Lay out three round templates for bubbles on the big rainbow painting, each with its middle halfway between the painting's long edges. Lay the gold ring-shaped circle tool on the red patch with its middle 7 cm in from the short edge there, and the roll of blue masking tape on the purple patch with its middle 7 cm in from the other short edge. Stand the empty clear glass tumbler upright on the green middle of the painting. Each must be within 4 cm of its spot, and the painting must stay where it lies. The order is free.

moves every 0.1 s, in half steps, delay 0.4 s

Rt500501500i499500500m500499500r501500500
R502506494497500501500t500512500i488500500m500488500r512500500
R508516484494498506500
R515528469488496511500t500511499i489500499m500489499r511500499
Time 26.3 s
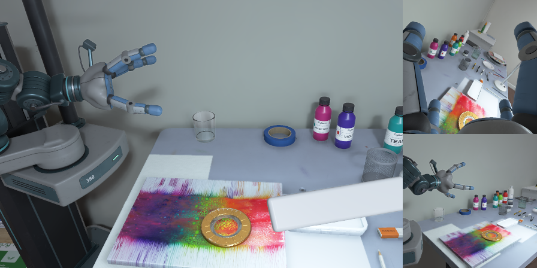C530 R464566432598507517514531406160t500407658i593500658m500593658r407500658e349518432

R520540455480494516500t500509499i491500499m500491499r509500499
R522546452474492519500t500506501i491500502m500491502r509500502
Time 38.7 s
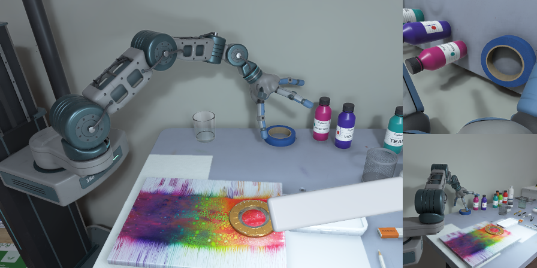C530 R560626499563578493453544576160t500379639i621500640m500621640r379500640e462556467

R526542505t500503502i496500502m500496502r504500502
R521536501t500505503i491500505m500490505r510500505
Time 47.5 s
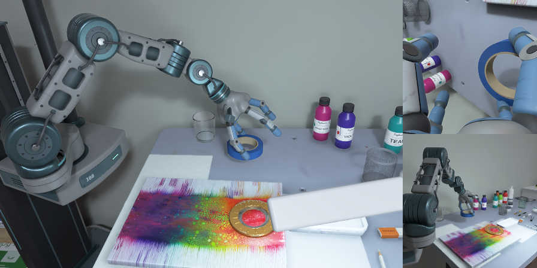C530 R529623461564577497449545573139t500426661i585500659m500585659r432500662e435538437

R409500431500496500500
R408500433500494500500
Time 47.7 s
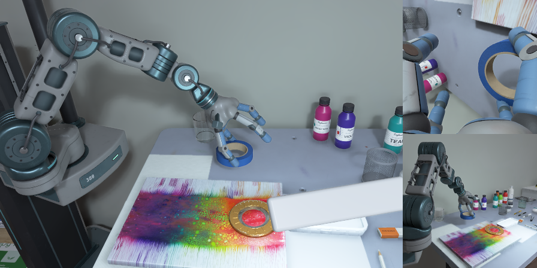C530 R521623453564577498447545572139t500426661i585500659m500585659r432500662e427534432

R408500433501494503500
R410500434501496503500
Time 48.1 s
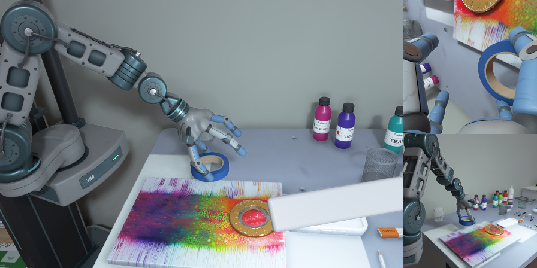C530 R502622438564577501445545570139t500426661i585500659m500585659r432500662e409527422

R408514435499496502500
R419526442e447498494
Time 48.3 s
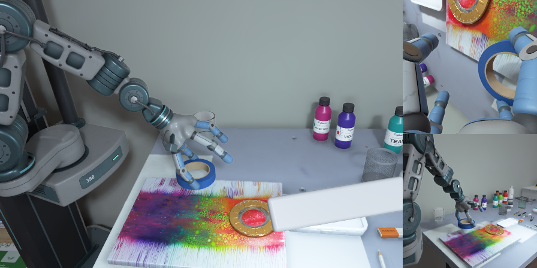C530 R492622431563577502443545569139t500426661i585500659m500585659r432500662e401524419

R430536450502498501500e467506500
R454540468502498501500e494512498
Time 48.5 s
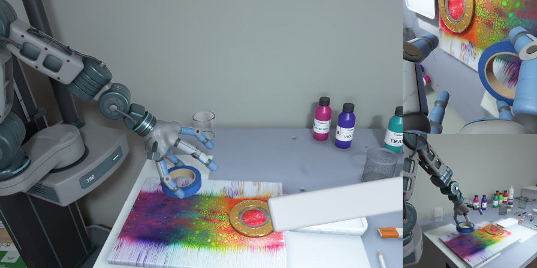C530 R482622424563577503442545568139t500426661i585500659m500585659r432500662e392522416

R478538483e514514497
R494532494
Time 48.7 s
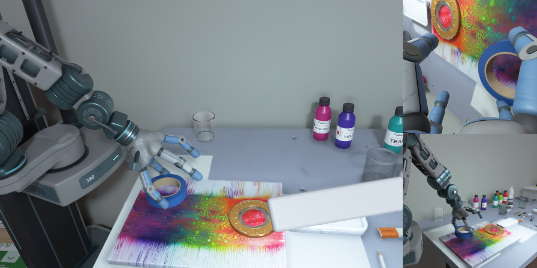C530 R473624417563577504441545567139t500426661i585500659m500585659r432500662e385520414

R498522499
R500512500
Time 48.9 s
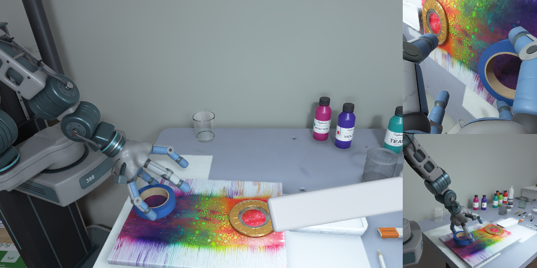C530 R466628413563577504441545567139t500426661i585500659m500585659r432500662e381521414

R500504500
hold
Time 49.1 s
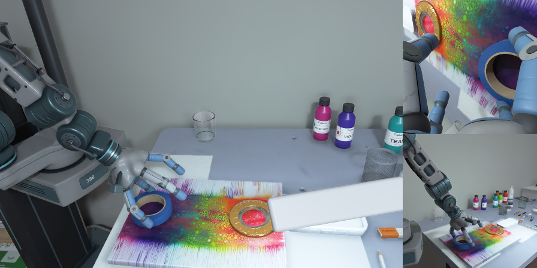C530 R464633411563578505440544567139t500426661i585500659m500585659r432500662e382522413

hold
hold
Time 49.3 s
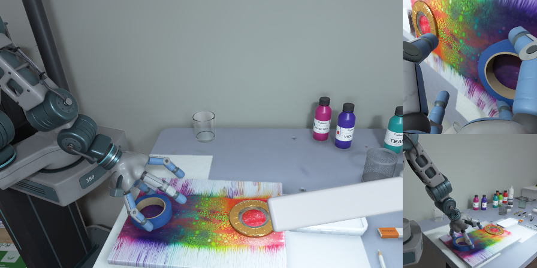C530 R464634411563577505440544567139t500426661i585500659m500585659r432500662e384523413

Rt500497500i487500503m500486503r497500500
Rt500486497i499500500m500499500r484500497
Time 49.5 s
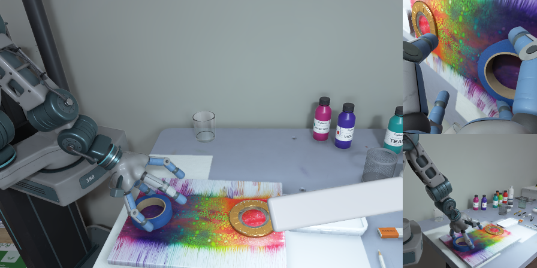C530 R464635411563578505440544567139t500426661i585500659m500585659r432500662e385523413

Rt500475493i514500495m500513495r470500492
Rt500475492i518500493m500517493r469500490
Ri518500492m500518493
Rt500494497i509500496m500509496
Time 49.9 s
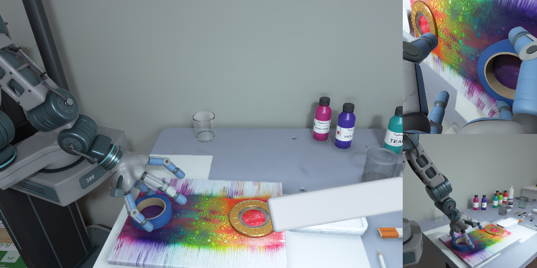C530 R464635411563578505440544567142t500424661i585500659m500585659r431500662e385523413

hold
Ri499500500
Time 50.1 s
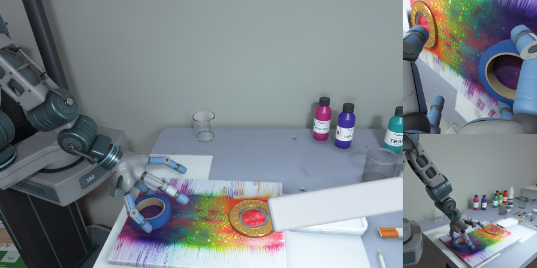C530 R464635411563578505440544567160t500407656i591500657m500591657r412500658e385523413

Ri499500500
hold
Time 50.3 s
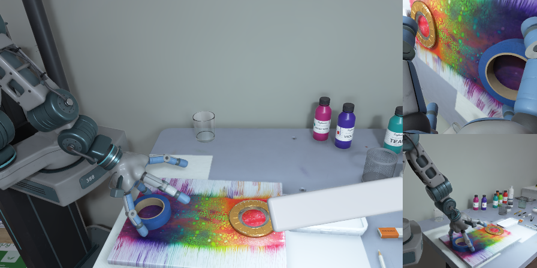C530 R464635411563578505440544567160t500397653i602500652m500603652r399500653e385523413

hold
R500486500t500512506i489500506m500487506r513500505
R502468501
R502444508500496500500t500511504i490500505m500489505
R504428519500492500500t500507501i491500502m500491502r509500502
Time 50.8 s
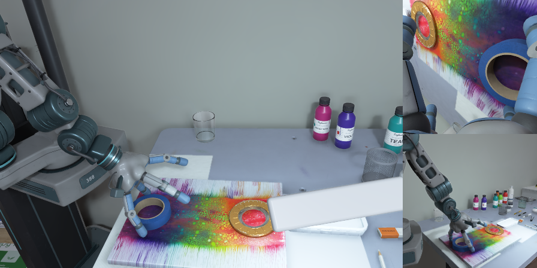C530 R464635411563578505440544567160t500397652i603500652m500604652r397500652e385523413

R510426543500486500500t500505500r507500501
R517434569500482500500t500505500i495500500m500495500r506500500
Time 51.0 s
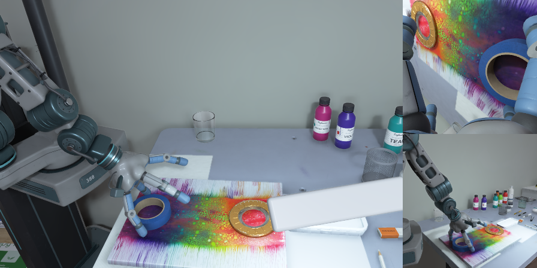C530 R464634411563578505440544567160t500400653i601500653m500601653r400500653e384523413

R520452590500478500500t500505500i496500500m500496500r504500500
R522468598500476500500i496500500m500496500e505500508
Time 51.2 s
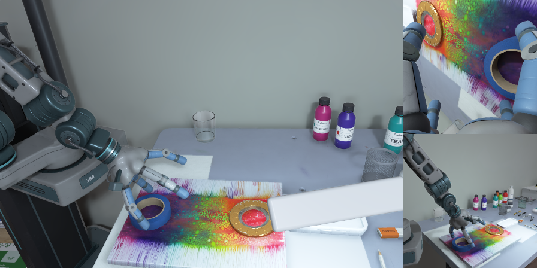C530 R464628412563578505440544566160t500409657i593500657m500592657r409500657e379521414

R523486604500472500500t500503501i495500501m500495501r505500501
R525494605500470500500t500501500i498500500m500499500r501500500
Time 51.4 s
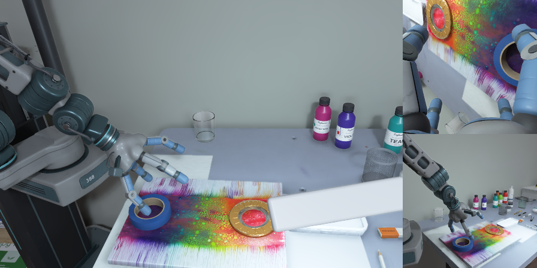C530 R465620416563578508437544564156t500413657i588500658m500588658r413500658e373519415

R525500605500470500500t500499500e554500487
R525498605500470500500t500499499e562500486
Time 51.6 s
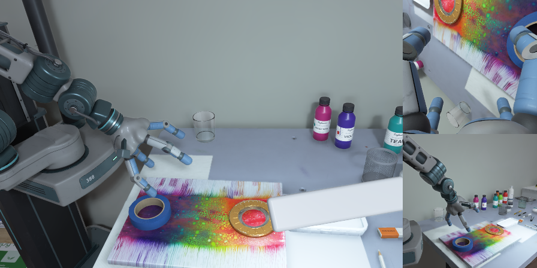C530 R467615425562578513432545558150t500416658i586500658m500585658r416500657e371519416

R525500605500468500500r499500500e569500493
R523500604500470500500e574502500
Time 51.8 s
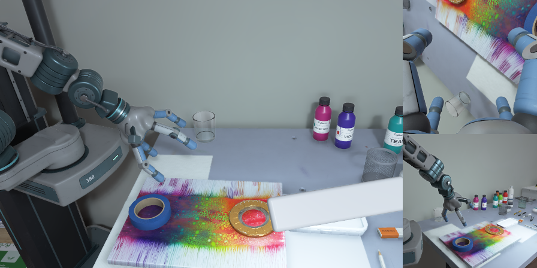C530 R469613436560578518427545552146t500418658i583500658m500583658r418500658e373519416

R523500604501470498500e578502508
R525502605501470498500e579504518
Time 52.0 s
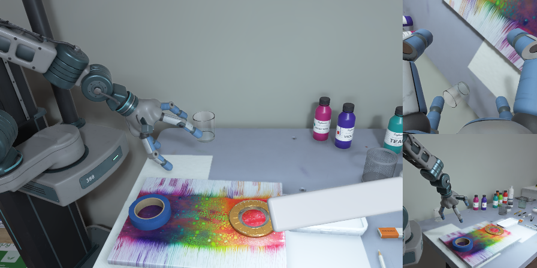C530 R472613447558578525422544543145t500418658i582500658m500582658r419500658e378519416

R525502605500472500500
R525506605500474500500
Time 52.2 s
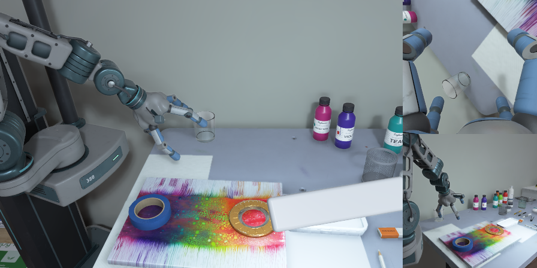C530 R474613458554578531417544534146t500417657i582500658m500583658r418500658e386519415

R523512604500474500500
R525520600500476500500
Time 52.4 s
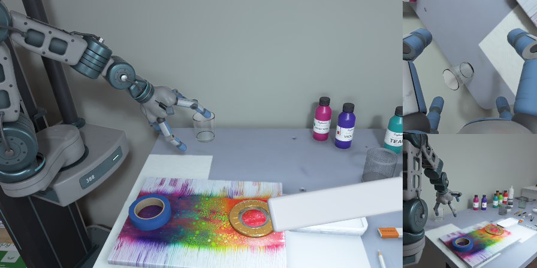C530 R476613470551578537414544525146t500417657i582500658m500583658r418500658e394519415

R524530587501482498500
R522540569503486499500
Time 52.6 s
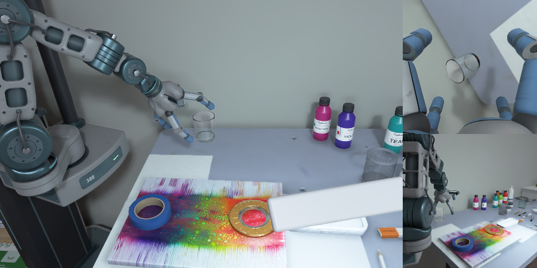C530 R479613481547578542412544515146t500417657i582500658m500583658r417500658e402520418

R515540543
R511534519501496498500
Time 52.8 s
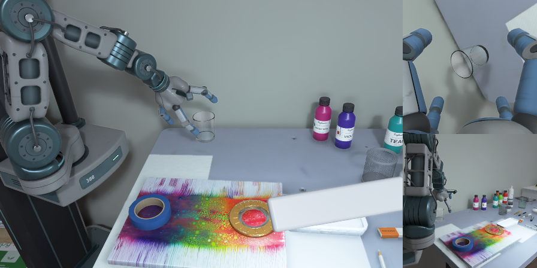C530 R481614492542578546411544507146t500417657i582500658m500583658r417500658e410521423

R504518505
hold
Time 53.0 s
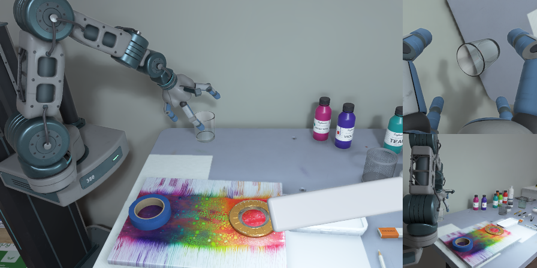C530 R484617502539578549410544500146t500417657i582500658m500583658r417500658e417523429

hold
R500500500
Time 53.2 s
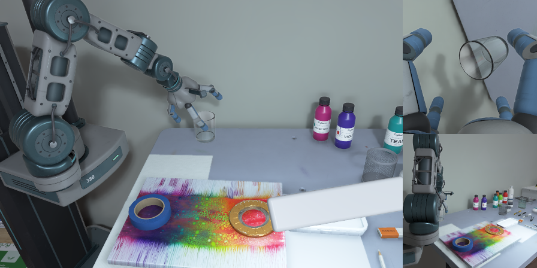C530 R486622507537578550410544498146t500417657i582500658m500583658r417500658e422526434

hold
R502506501t500513501i489500500m500489500r511500500
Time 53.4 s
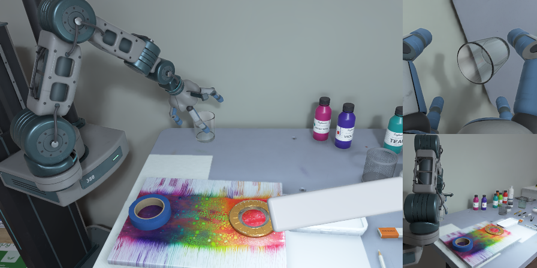C530 R486624508537578551411545497146t500417657i582500658m500583658r417500658e424527435

R503514502
R507528504t500512500i490500500m500489500r511500500
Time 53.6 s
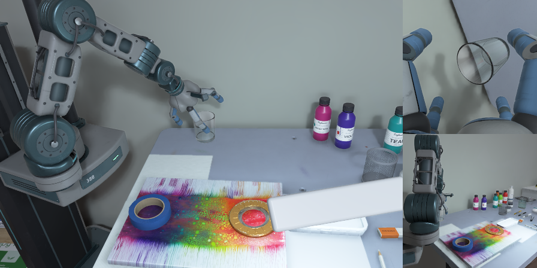C530 R486624508537578551411545497146t500417657i582500658m500583658r417500658e424527435

R510544507t500503500i492500500m500491500r504500500
R511548509t500503500i497500500m500496500r504500500e524528525
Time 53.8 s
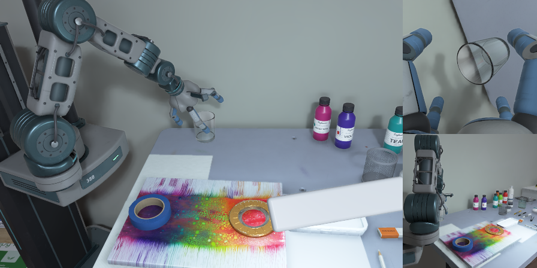C530 R486624508537578551411545497145t500418657i582500658m500582658r418500658e424527435

R510546511t500502500i497500500m500497500r504500500
R506536509500502500500i498500500
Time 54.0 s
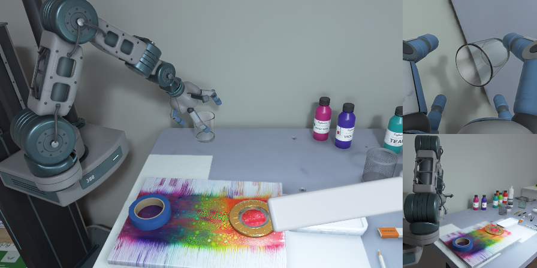C530 R487626508537578551411545497126t500429658i574500658m500574658r426500658e425527436

R507526507t500502500i495500500m500495500r504500500
R504516505t500501500i498500500m500499500r502500500
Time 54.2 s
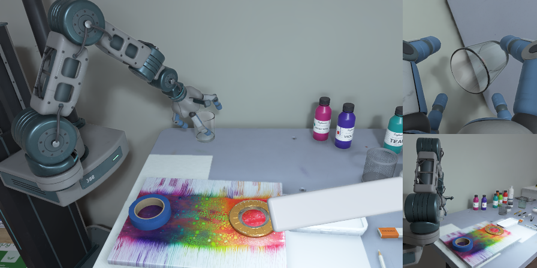C530 R488631509537578551411545497119t500431658i570500658m500569658r429500658e427529438

Rt500504500i495500500m500494500r506500500
Rt500499500i501500500m500501500r500500499
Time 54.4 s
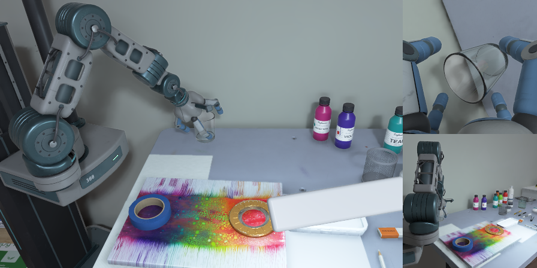C530 R489636510537578551411545497116t500433658i569500658m500568658r431500658e430532441

Rt500499500r499500500
hold
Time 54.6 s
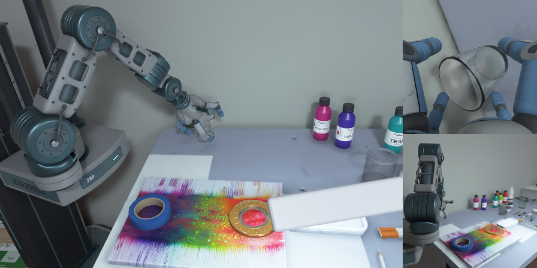C530 R490638511537578550410544498113t500434658i566500658m500566658r433500658e432534443

Rt500506499i495500499m500495499r507500500
Rt500511500i489500500m500489500r512500500
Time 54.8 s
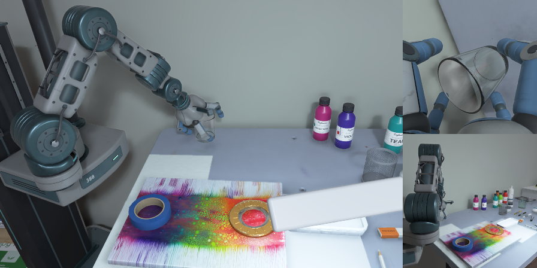C530 R490639511537578550410545498110t500435658i565500658m500564658r436500658e432534443

Rt500512500i489500500m500489500r512500500
Rt500512500i488500500m500488500r512500500
Rt500512500i488500500m500488500r512500500
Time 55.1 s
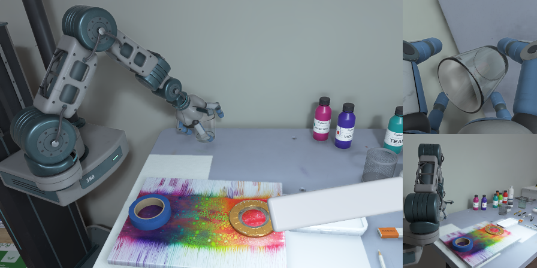C530 R490639511537578550410545498113t500434658i566500658m500566658r434500658e432534443

Rt500510500i488500500m500488500r511500500
Rt500501500i499500500m500498500r501500500
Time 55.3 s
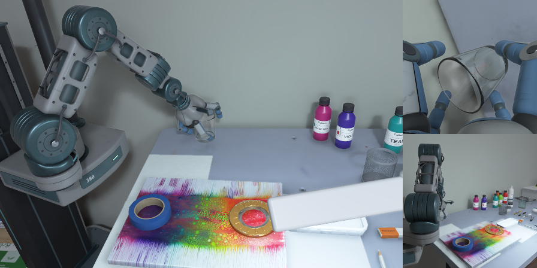C530 R490639511537578550410545498098t500442657i560500658m500559658r442500658e432534443

Rt500504498i493500498m500492498r506500498
Rt500508498i486500497m500486497r513500497
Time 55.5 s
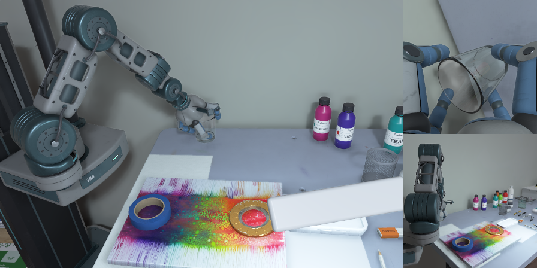C530 R490639511537578550410545498085t500449658i554500658m500553658r448500658e432534443

Rt500511498i482500496m500482496r517500496
R500498500
R500492500r515500497
